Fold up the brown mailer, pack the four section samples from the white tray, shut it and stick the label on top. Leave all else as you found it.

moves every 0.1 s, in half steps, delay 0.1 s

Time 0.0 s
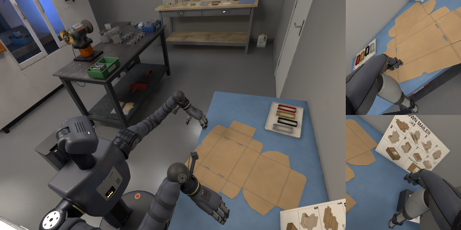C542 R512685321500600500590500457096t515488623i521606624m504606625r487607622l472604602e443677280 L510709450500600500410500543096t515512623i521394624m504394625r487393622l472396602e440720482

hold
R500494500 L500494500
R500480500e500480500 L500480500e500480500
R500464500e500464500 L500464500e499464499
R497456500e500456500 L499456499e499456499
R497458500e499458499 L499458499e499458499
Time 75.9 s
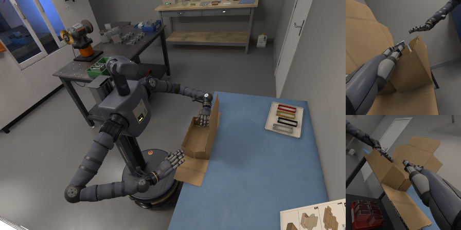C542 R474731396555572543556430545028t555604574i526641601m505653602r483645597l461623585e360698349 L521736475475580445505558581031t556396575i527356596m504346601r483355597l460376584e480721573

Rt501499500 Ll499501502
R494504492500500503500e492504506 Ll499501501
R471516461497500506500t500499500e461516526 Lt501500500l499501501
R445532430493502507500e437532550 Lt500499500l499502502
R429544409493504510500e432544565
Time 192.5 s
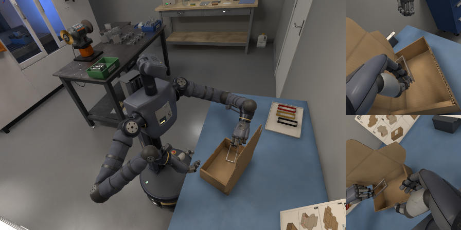C542 R502686376569536563541552425034t515523625i521571626m504571625r488572622l472573609e392697346 L554709400489598484553520583000t516460623i523447625m506448625r490457556l478459551e565703495

L462552430497506500500
L483564472
L494574492
L497578494
L497570497
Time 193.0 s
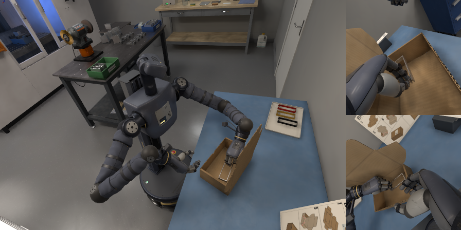C542 R502686376569536563541552425034t515523625i521571626m504571625r488572622l472573609e392697346 L548725390488598483555520581000t515460624i523447625m506448625r490457556l478458551e561709488

L500556500
L501536501
L501520501
hold
hold
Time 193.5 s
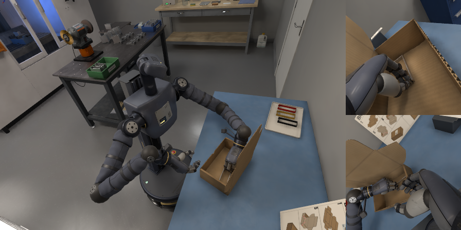C542 R502686376569536563541552425034t515523625i521571626m504571625r488572622l472573609e392697347 L548736389488598483555521581000t515460624i523447625m506448625r490457556l478458551e558715490

Lt500486495i499507497m500508496
Lt500495499i500502499m500503499
Lt500501500i500499500m500499500
Lt500502500i500498500m500498500
Lt500504500i500497500m500497500
Lt500505500i500496500m500496500
Lt500515500i500487500m499485499r500502504l501502503
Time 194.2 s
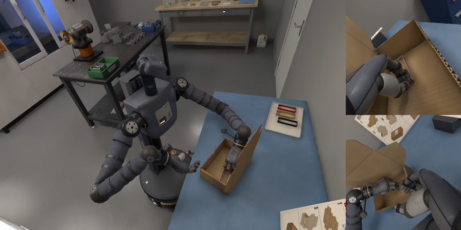C542 R502686376569536563541552425034t515523625i521571626m504571625r488572622l472573609e392697347 L548736389488598483555521581004t516462623i524443625m506444626r490457556l478458551e558715490

Lt499522500i500485500m500483499r500501503l501503504
Lt499524500m500487500r500502507l500501504
Lt499521500r500500504l500501502
Lt499517501r500500504l500500502
L501506501r500500502
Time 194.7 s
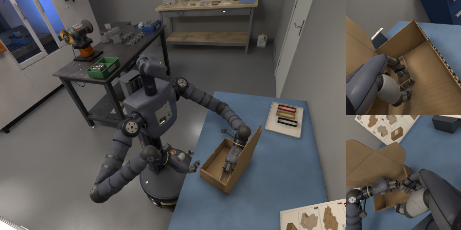C542 R502686376569536563541552425034t515523625i521571626m504571625r488572622l472573609e392697347 L548735389489598483555521581039t515482622i524428625m506428626r490459563l478460556e558715490

Lr500500502l501500502
Lt500510502r500500502
Lt500509502r500500502l501500502
Lt500508502
Lt499507501r500501501l500500502
hold
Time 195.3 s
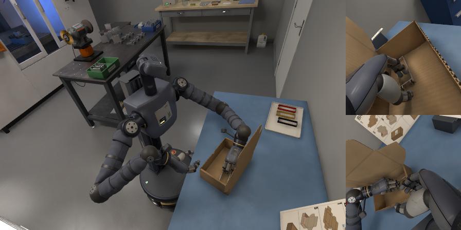C542 R502686376569536563541552425034t515523625i521571626m504571625r488572622l472573609e392697347 L548735389489598483555521581039t515482625i524428625m506428626r490460566l478461560e558715490

Lt499507501
Lt499506501
hold
Lt499506501
L503504503t499505501
L501464501t499505500e513478498
L503416503
L509388517t500495499
L520390537t501493499
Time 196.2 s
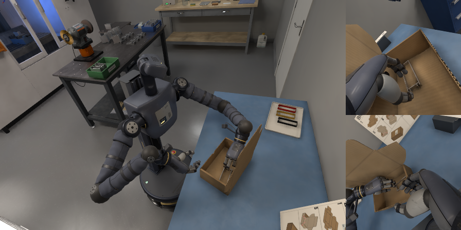C542 R502686376569536563541552425034t515523625i521571626m504571625r488572622l472573609e392698346 L549720391489598483555521581043t514486625i524428625m506428626r490460566l478460560e562707489

L542420572500492500500t501493500
L562454605500480500500t500496500
L580476630500470503500t500498500
L591486639500462503500
L595496629500452500500e489482646
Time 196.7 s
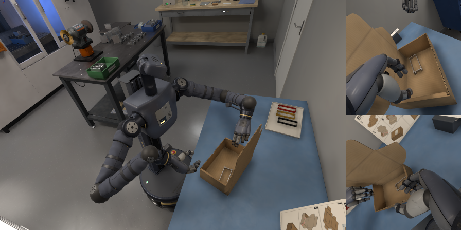C542 R502686376569536563541552425034t515523625i521571626m504571625r488572622l472573609e392698346 L567707419492598480536521591035t515478625i524428625m506428626r490460566l478460560e566703516

L596504616501446499500
L598508606503438500500
L599512602501432501500
L600516601500432500500
L603516598500432500500
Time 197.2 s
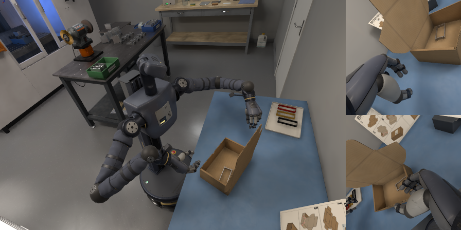C542 R502686376569536563541552425034t515523625i521571626m504571625r488572622l472573609e392697347 L595709449504598479479521595035t515478625i524428625m506428626r490460566l478460560e558695549

L619518590501430499500
L638522579501430499500
L656526566501430499500
L665530554501432499500
L642536541501446499500
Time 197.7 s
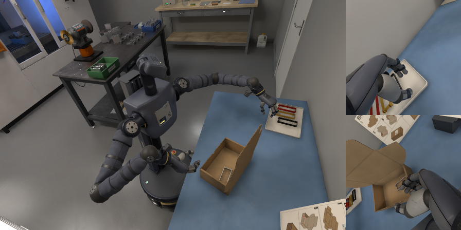C542 R502686376569536563541552425034t515523625i521571626m504571625r488572622l472573609e392697347 L634715470516598486425521563035t515478625i524428625m506428626r490460566l478460560e557695550

L608542527501462499500
L565554516501480499500
L531560508
L513542501
hold
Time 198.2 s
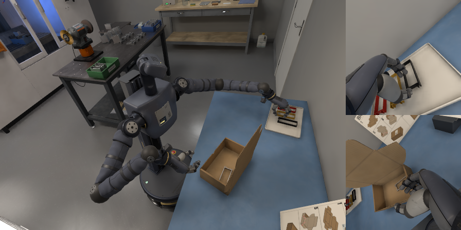C542 R502686376569536563541552425034t515523625i521571626m504571625r488572622l472573609e392697346 L651728475518598490415520549035t515478625i524428625m506428626r490460566l478460560e560700541

hold
hold
hold
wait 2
L499500499
hold
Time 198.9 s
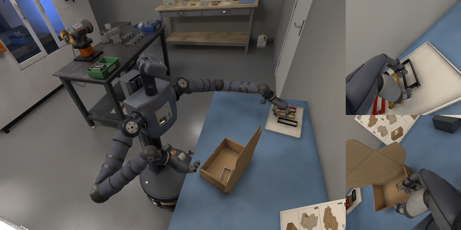C542 R502686376569536563541552425034t515523625i521571626m504571625r488572622l472573609e392697347 L651728475518598490415521549035t515478625i524428625m506428626r490460566l478460560e560700541

hold
hold
L500512500t500495500i500505500m500506500
L500524503
L500532503500502500500t500495500i500505500m500506500e496504504
L500530500t500495500i500505500m500506500e497502503
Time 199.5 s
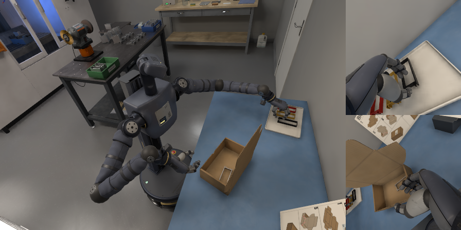C542 R502686376569536563541552425034t515523625i521571626m504571625r488572622l472573609e392697347 L651731475518598490415521549027t515474625i524432625m506433626r490460566l478460560e560701541

L500520500t500495500i500505500m500506500
Lt500495500i500505500m500506500
L500502500t500495500i500505500m500506500
L500502500t500495500i500505500m500506500
L500506500t500495500i500505500m500506500
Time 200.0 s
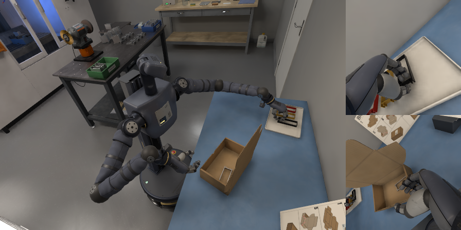C542 R502686376569536563541552425034t515523625i521571626m504571625r488572622l472573609e392697347 L651735475518598490416521550012t515467625i524440626m506442626r490460566l478460560e559702541

L500506500t500495500i500505500m500506500
L500506500t500495500i500506500
L500506500t500495500i500506500m500502499
Lt500496499i500502499m500504498
Lt501488495i499504497m499508496r500500498l501500498
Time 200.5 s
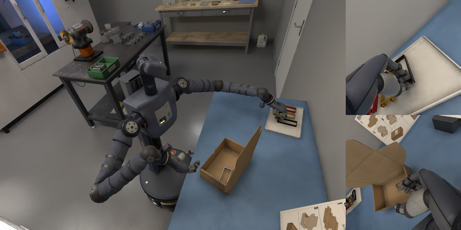C542 R502686376569536563541552425034t515523625i521571626m504571625r488572622l472573609e392697347 L651735475518598489416521550000t515462625i524446626m507447626r490460566l478460560e559702541

L501506499t502481492i498508496m499511494r500500497
Lt502479491i497509496m499512494l501500497
L500500500i497510496r500500497
L500482500r500500497l501500498
L499458501r500500497l500500498
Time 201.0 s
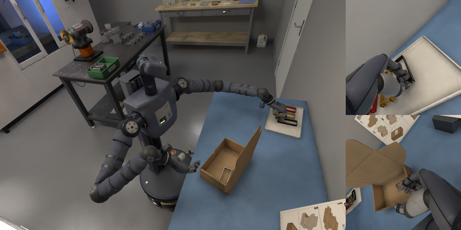C542 R502686376569536563541552425034t515523625i521571626m504571625r488572622l472573609e392697347 L651735475518598490416520550000t516460624i523447625m509448626r490460563l479460556e560701541

L489432500r500500497l500500498
L472420498500502500500
L439428488500514500500r500499497l500499498
L402444477500532500500
L362456461500554500500
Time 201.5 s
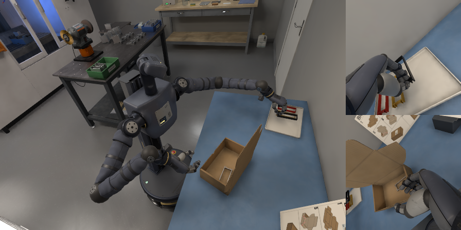C542 R502686376569536563541552425034t515523625i521571626m504571625r488572622l472573609e392697347 L641718473517598488420521556000t516460624i523447625m509448626r490460559l478460553e558695549

L334460444499570501500i499509497m496512494r500499498l500499498
L328468430500578503500
L339476422500580503500
L360482414500578503500i498509496m502509495r500499499
L379484410499576501500e532532436
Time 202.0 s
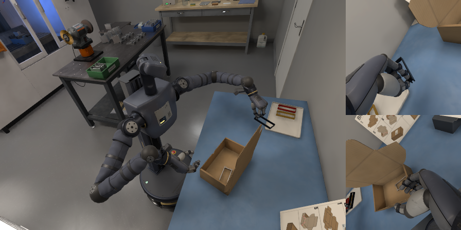C542 R502686376569536563541552425034t515523625i521571626m504571625r488572622l472573609e392697347 L598709456507598481471520594000t516460624i524446626m502450625r490459556l478459551e556693553

L387486407497576503500
L390488404500572503500
L393492398500564503500t499481492i497510496m500510494r499499500
L397496391499554501500
L391504380499542501500
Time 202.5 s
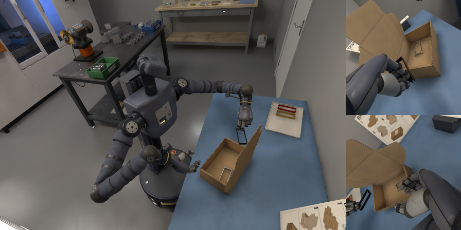C542 R502686376569536563541552425034t515523625i521571626m504571625r488572622l472573609e392697346 L570706432494598481529520594000t517460624i524446625m505449626r490458556l478459551e564701530

L388514371500532500500
L398528384499524499500
L418540406497514500500
L450552443499506501500
L478564473e486528492
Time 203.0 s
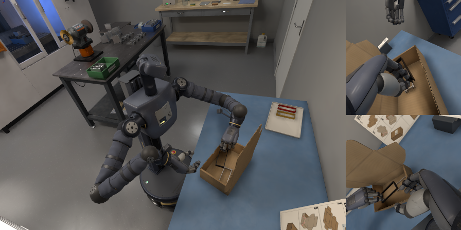C542 R502686376569536563541552425034t515523625i521571626m504571625r488572622l472573609e392697346 L542712402489598483555520581000t517460624i524446625m506449625r490457556l478459551e564707497

L493574490t498481492e486532511
L497576494e485534516
L499568499
L500556500
L500538500
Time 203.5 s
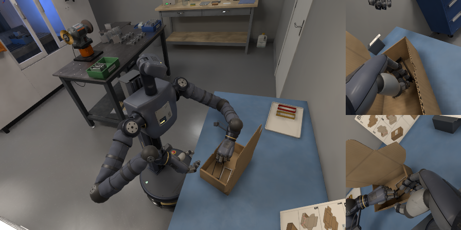C542 R502686376569536563541552425034t515523625i521571626m504571625r488572622l472573609e392697347 L539732397488598483555520581000t516460624i524446625m506449626r490457556l478459551e559716498

L500520500
L500508500
Lt497481492
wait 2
Lt498490496i499505498m500505497
Lt501500500i500501500m500501500
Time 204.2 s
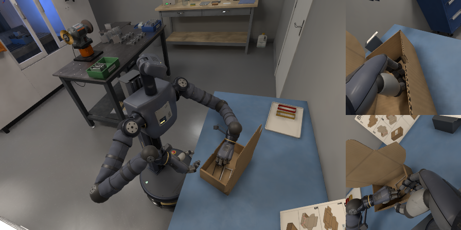C542 R502686376569536563541552425034t515523625i521571626m504571625r488572622l472573609e392697347 L539736397488598483555521581000t516460624i524446625m506449625r490457556l478459551e558717499

Lt500502500i500499500m500499500
L501502501t500503500i500497500m500498500
Lt500504500i500496499m500496499
Lt499509500i500492499m500489499r500501502l500501501
Lt498521501i500485500m500481499r500501504l500501504
Lt498524500m500484500l500501503
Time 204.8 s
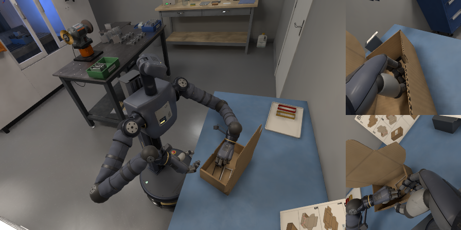C542 R502686376569536563541552425034t515523625i521571626m504571625r488572622l472573609e392697347 L539736397488598483555521581005t517462623i524441625m506443625r490458556l478459551e558717499

Lt498524500m500491500r500501506l501501505
Lt498520500l501500503
Lt499516501r500501505l500500503
Lt499514501r500500502l500500502
Lt499512502r500500502
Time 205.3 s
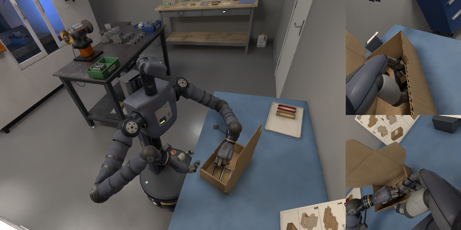C542 R502686376569536563541552425034t515523625i521571626m504571625r488572622l472573609e392697347 L538735397488598483555521581039t515482622i524428625m506428625r490460565l478460557e558717498

Lt499511502
Lt499509502l501500501
hold
Lt499509501l501501501
Lt499509501
Lt499508501
hold
Lt499508501
Lt499507501
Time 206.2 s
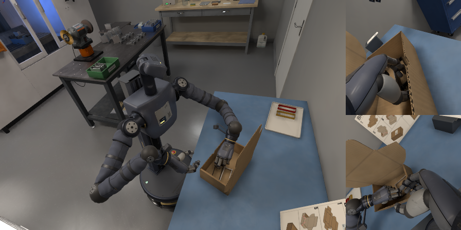C542 R502686376569536563541552425034t515523625i521571626m504571625r488572622l472573609e392697347 L538735397489598483555520581039t515481625i524428625m506428625r490459566l479461560e558717498

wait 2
L501512501t499507501
Lt499506501
L501486501
L501440501
L507398507t500498499
L513384524t501493499
L535404550500496500500t501493499
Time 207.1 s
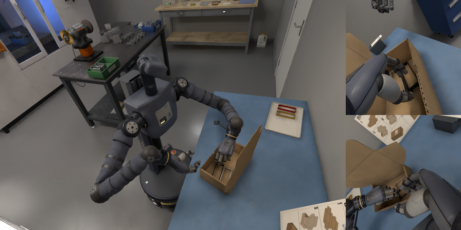C542 R502686376569536563541552425034t515523625i521571626m504571625r488572622l472573609e392697346 L540720399488598483555521581042t514484625i524428625m506428625r490459566l479461560e563709497

L565438577500488500500
L590466602499476501500
L606482620499464501500t500499500
L612492620501454501500e489476640
L609498609503446500500
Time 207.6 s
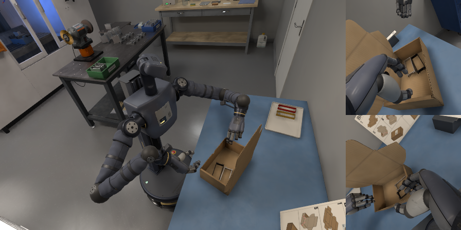C542 R502686376569536563541552425034t515523625i521571626m504571625r488572622l472573609e392697347 L559707421492598480539522589036t515479625i524428625m506428625r490459566l479461560e565704518

L609506595501440499500
L613512588500432500500
L617514586500430500500
L617514586501432499500
L619516588501436499500
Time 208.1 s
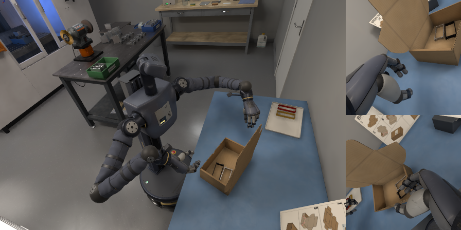C542 R502686376569536563541552425034t515523625i521571626m504571625r488572622l472573609e392697347 L594709450505598479477521595036t515479625i524428625m506428625r490459566l479461560e556694552

L623516589501440499500
L629518592500442500500
L636520596500442500500
L634522594501444499500
L626524586501450499500
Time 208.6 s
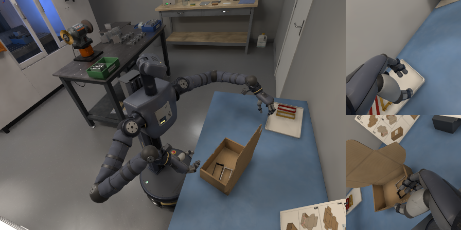C542 R502686376569536563541552425034t515523625i521571626m504571625r488572622l472573609e392697347 L625713473514598484433521571036t515479625i524428625m506428625r490459566l479461560e554690557

L607528571501460499500e517514471
L584530554501472499500e517510471
L558540535501484499500
L536558518
L518556504
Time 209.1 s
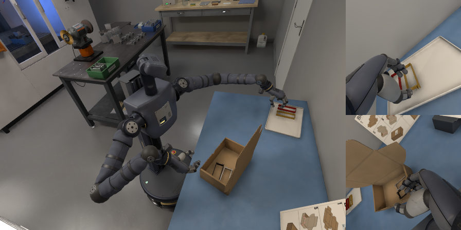C542 R502686376569536563541552425034t515523625i521571626m504571625r488572622l472573609e392697347 L652721491518598490414521546036t515479625i524428625m506428625r490459566l479461560e557694551

L507528498
hold
hold
hold
L503512500t500494500i500505500m500504500
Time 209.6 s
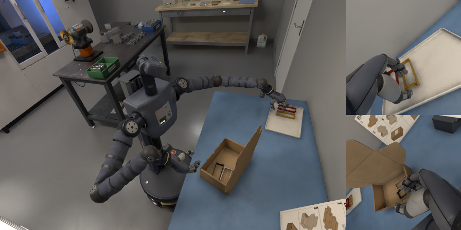C542 R502686376569536563541552425034t515523625i521571626m504571625r488572622l472573609e392697347 L654728492518598490414521546036t515479625i524428625m506428625r490459566l479461560e557696549

L507526498500502500500
L504532499i500505500m500504500
L501530499t500495500i500505500m500504500
L500520500t500495500i500505500m500504500
Lt500495500i500505500m500504500
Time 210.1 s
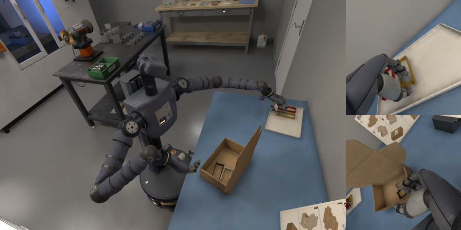C542 R502686376569536563541552425034t515523625i521571626m504571625r488572622l472573609e392697347 L655734491518598490414521547024t515472625i524434625m506432625r490459566l479461560e557698548

L500502500t500495500i500505500m500504500
L500502500t500495500i500505500m500504500
L500504500t500495500i500506500m500504500
L500506500t500495500i500506500m500504500
L500506500t499495500i500506500m500504500
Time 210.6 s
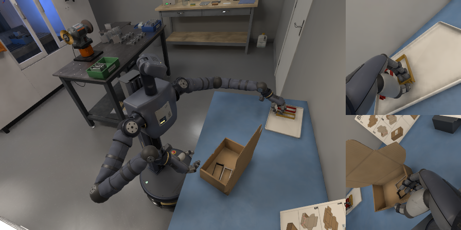C542 R502686376569536563541552425034t515523625i521571626m504571625r488572622l472573609e392697347 L655735492518598490414521546008t516464625i524443626m506439625r490459566l479461560e557699548

Lt499495500i500506500m500505500
Li499502499m500505500
Lt500500499i499501499m500505500
Lt500498499i499502499m501500500
Lt501490497i499508498m500503498r500500499l500500499
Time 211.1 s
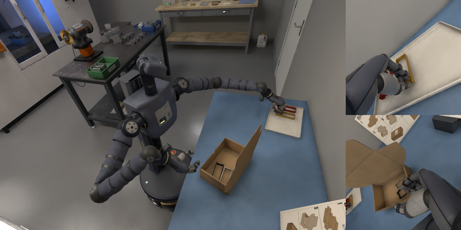C542 R502686376569536563541552425034t515523625i521571626m504571625r488572622l472573609e392697347 L655735491518598490414521546000t515461625i524446626m506445626r490459566l479461560e557699548

L500502500t501482493i498512496m500506496r500500497l500500497
L500484500t502476491i497514495m499510495l501500497
L500460500i496513495r500500497
L490432499t503478491m499510495r500500497l501499497
L473420496500502500500
